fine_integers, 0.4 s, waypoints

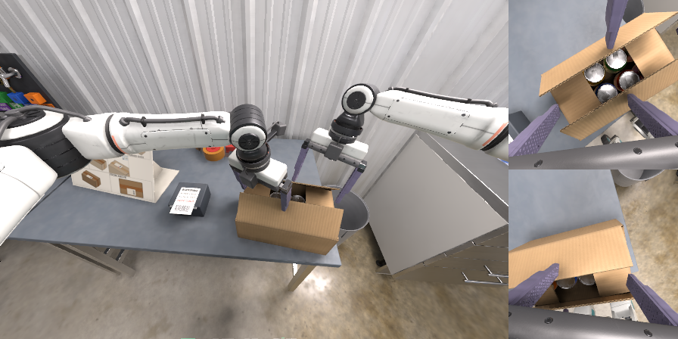R 474 -190 956, -16 16 -97, -57 -82 -4, 128. L 446 -28 955, 17 -15 -97, -57 -82 3, 128. Base. Head 0 46. Camera 150 0 1364, 70 0 -72, 0 -100 0
47406,-18965,95612,-28851,8933,3107,12800,44604,-2845,95453,28908,-9010,3118,12800,0,0,0,-11,7978

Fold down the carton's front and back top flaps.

47189,-19337,95633,-31391,6665,4659,12800,45029,-2366,95613,31404,-6720,4730,12775,-2,-5,2,-2,7977
